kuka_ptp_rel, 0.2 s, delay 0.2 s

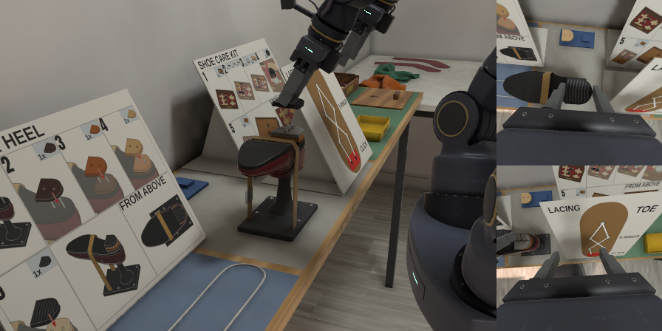R joints 48 -38 30 115 3 65 -9, 303 -294 287, 42 -11 -90, -25 -97 0, 78. L joints 86 -42 120 91 10 52 21, 409 -115 241, 46 -12 -88, -26 -97 0, 53. Torso joints 480. Camera 333 910 479, 14 -93 -35, -99 -15 0

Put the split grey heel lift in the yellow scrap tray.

R: PTP_REL {A1 3.87, A2 -0.27, A3 10.53, A4 -0.19, A5 1.98, A6 -1.96, A7 6.45}
L: PTP_REL {A1 -2.36, A2 5.12, A3 -4.63, A4 3.32, A5 -3.54, A6 1.03, A7 -0.96}
L: GRIP(42.1)
SET_torso({t1 -1.0})
